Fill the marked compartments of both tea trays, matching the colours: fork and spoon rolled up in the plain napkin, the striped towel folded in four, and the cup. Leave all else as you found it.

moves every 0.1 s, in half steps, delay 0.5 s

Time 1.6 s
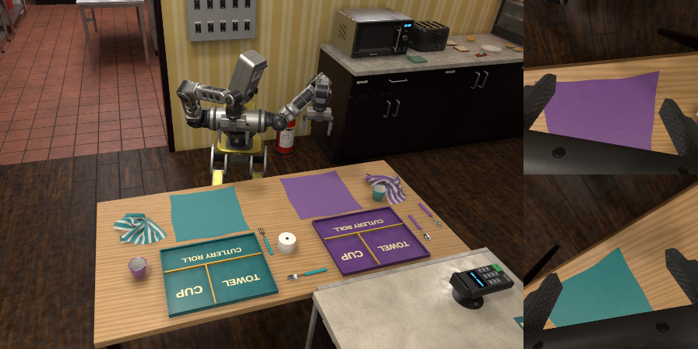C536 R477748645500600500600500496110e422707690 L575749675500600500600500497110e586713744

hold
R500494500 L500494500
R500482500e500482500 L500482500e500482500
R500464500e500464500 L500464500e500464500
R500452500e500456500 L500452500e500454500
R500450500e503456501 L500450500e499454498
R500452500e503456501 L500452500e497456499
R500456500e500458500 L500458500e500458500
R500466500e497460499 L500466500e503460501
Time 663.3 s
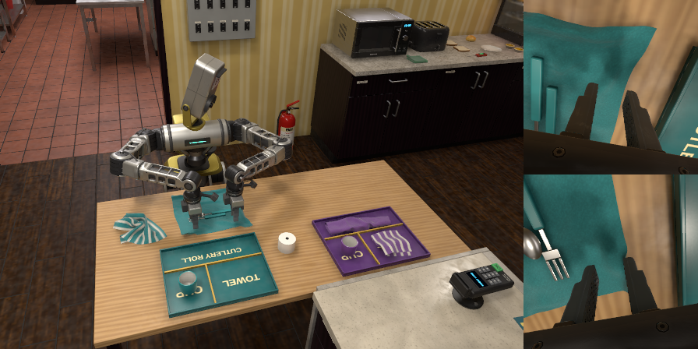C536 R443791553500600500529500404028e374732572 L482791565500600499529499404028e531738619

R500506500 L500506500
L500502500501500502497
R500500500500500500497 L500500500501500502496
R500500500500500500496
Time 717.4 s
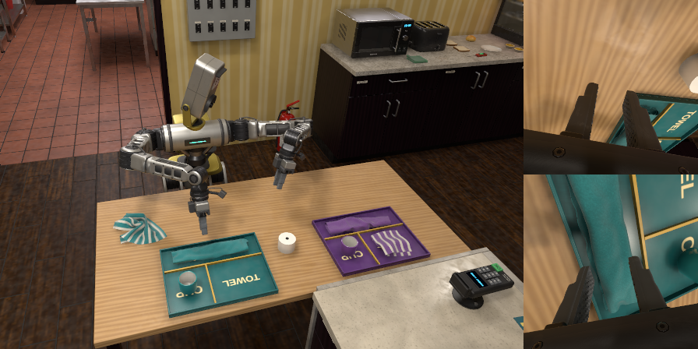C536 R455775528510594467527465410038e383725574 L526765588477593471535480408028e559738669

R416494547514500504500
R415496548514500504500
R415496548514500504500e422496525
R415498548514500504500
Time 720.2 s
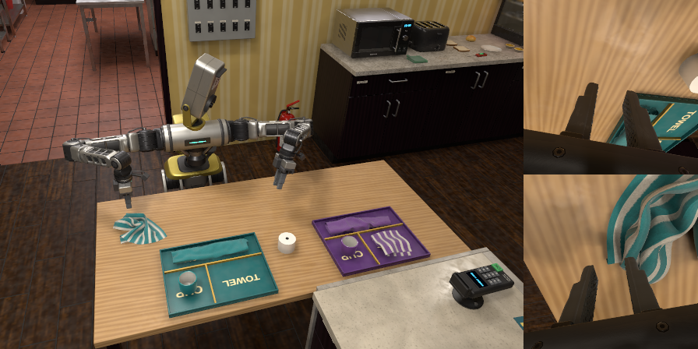C536 R373783574500600500529500404030e313742611 L526765588477593471535480408028e559738669

hold
hold
hold
hold
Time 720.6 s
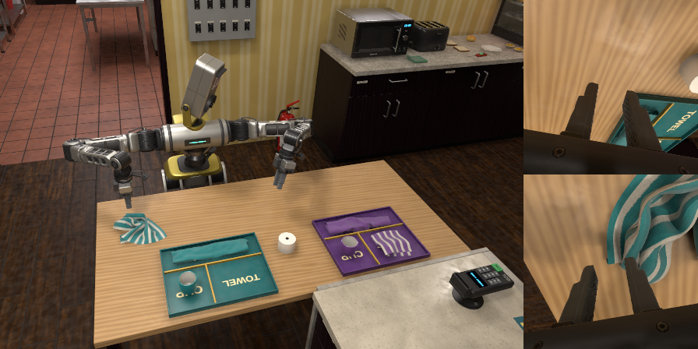C536 R373783574500600500529500404030e313742611 L526765588477593471535480408028e559738669

hold
hold
hold
hold
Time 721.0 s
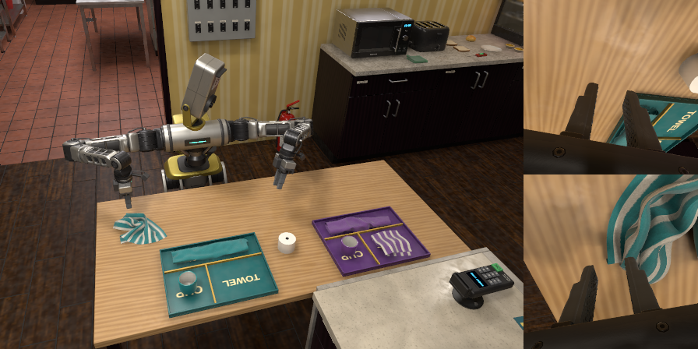C536 R373783574500600500529500404030e313742611 L526765588477593471535480408028e559738669

hold
hold
hold
hold
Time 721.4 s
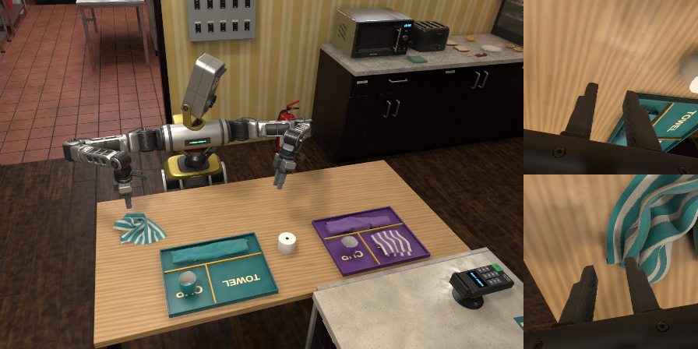C536 R373783574500600500529500404030e313742611 L526765588477593471535480408028e559738669

hold
hold
hold
hold
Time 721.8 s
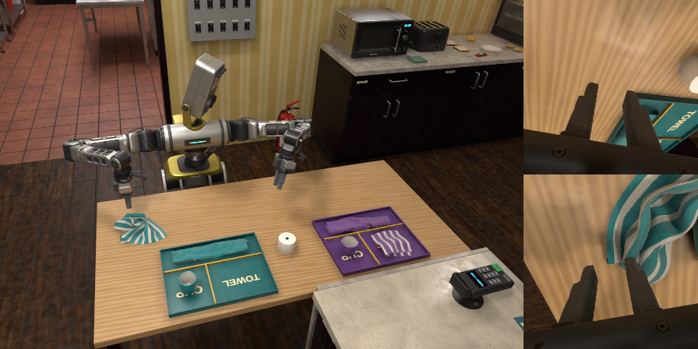C536 R373783574500600500529500404030e313742611 L526765588477593471535480408028e559738669

hold
hold
hold
hold
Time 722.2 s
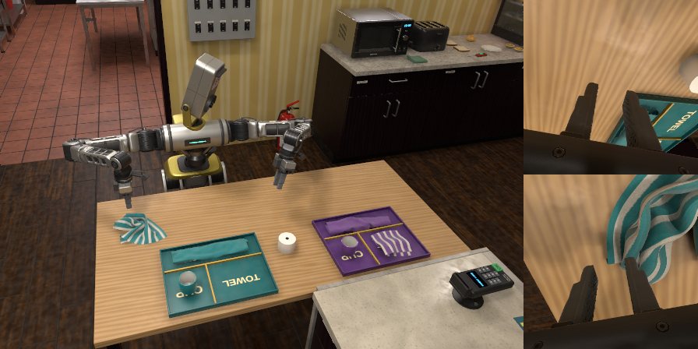C536 R373783574500600500529500404030e313742611 L526765588477593471535480408028e559738669

hold
hold
hold
hold
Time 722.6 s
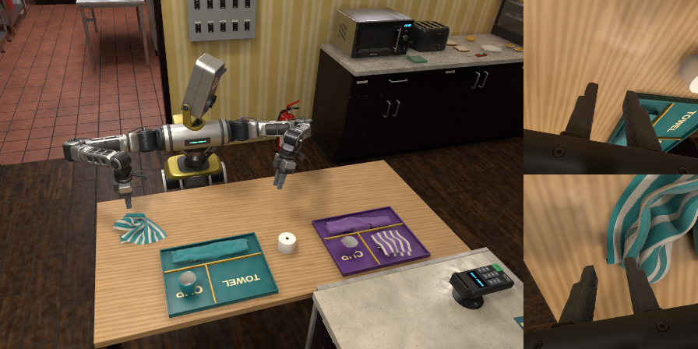C536 R373783574500600500529500404030e313742611 L526765588477593471535480408028e559738669

hold
hold
hold
hold
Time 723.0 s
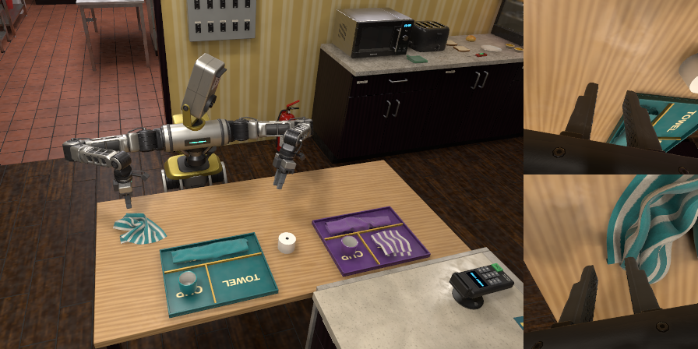C536 R373783574500600500529500404030e313742611 L526765588477593471535480408028e559738669

hold
hold
hold
hold
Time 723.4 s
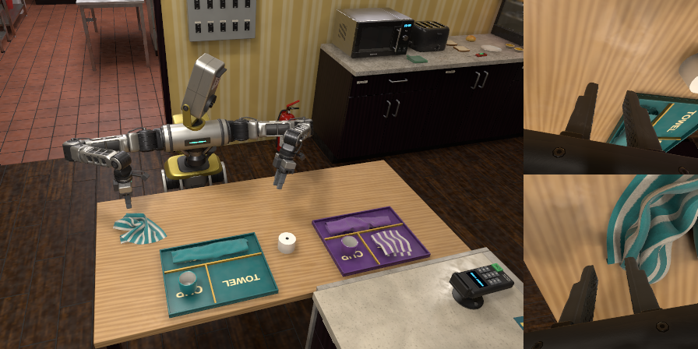C536 R373783574500600500529500404030e313742611 L526765588477593471535480408028e559738669

hold
hold
hold
hold
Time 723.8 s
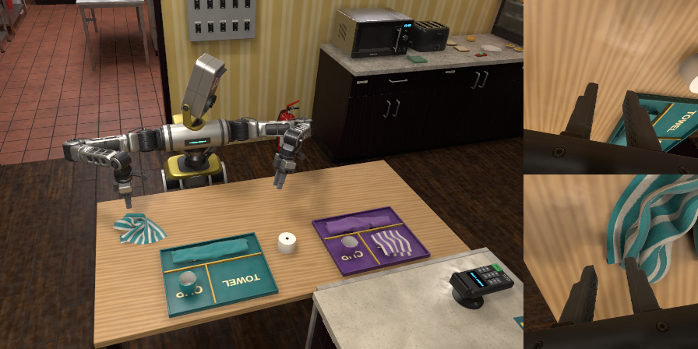C536 R373783574500600500529500404030e313742611 L526765588477593471535480408028e559738669

hold
hold
hold
hold
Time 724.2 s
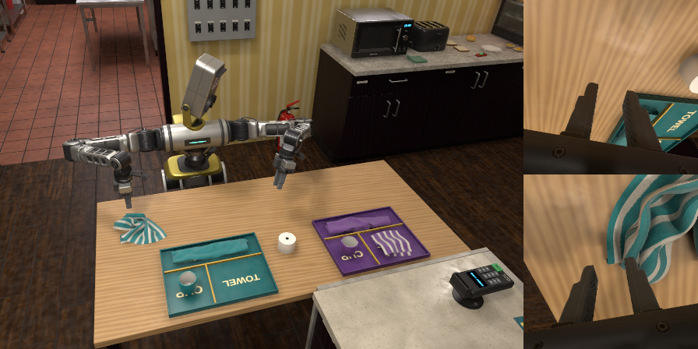C536 R373783574500600500529500404030e313742611 L526765588477593471535480408028e559738669

hold
hold
hold
hold
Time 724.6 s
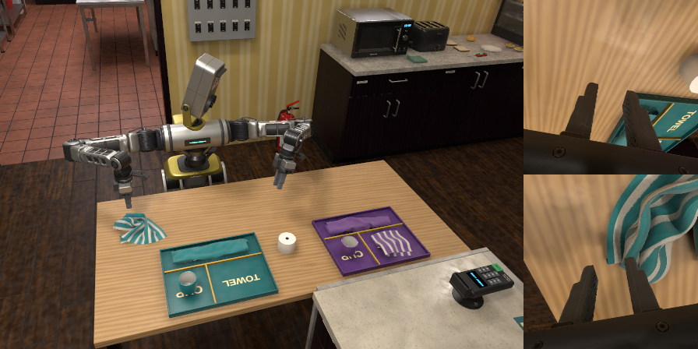C536 R373783574500600500529500404030e313742611 L526765588477593471535480408028e559738669

hold
hold
hold
R500504500500502500500
